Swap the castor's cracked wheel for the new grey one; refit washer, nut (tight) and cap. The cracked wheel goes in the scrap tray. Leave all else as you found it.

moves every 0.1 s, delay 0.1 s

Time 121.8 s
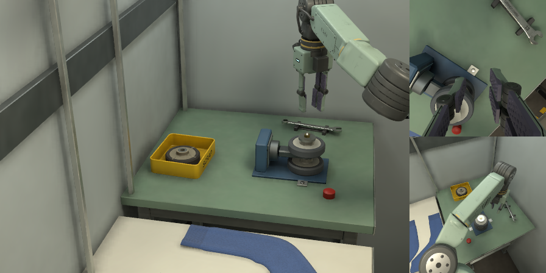C527 R563655604500600500591500542032e586612520

R506500526500481501500e500494523
R506500526500481500500e500495524
R506500526500482500500e497502524
R505500526500481500500e496507523
R505502526500481500500e497506524
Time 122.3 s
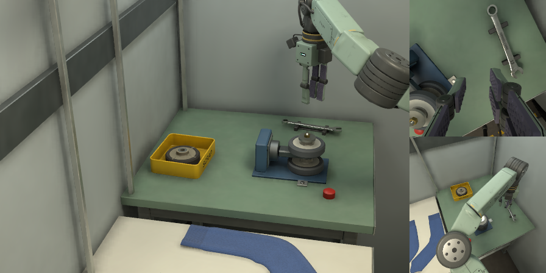C527 R566655618500600499571500570032e585611533

R506505526500481500500e500502523
R506510526501482501500
R506517525501482501500
R504528519500486500500
R502533513500491500500
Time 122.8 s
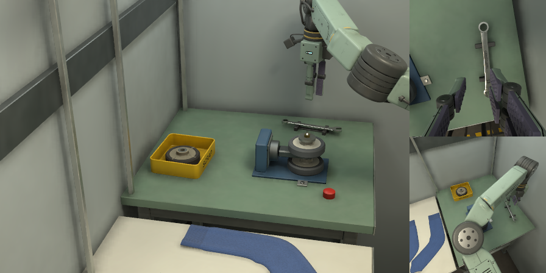C527 R569661631500600500544500590032e584614544

R501529507
R501519502501498500500
R501510500
R500504499500500500500
hold
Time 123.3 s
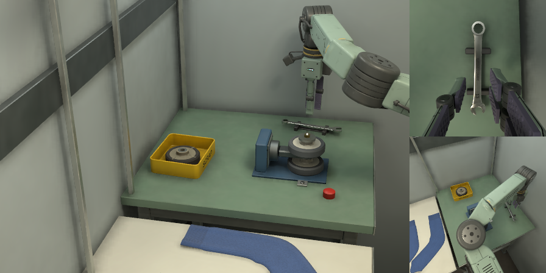C527 R569672633500600500538500592032e583617544

hold
R499508500
R499517500
R499524500
R500524500
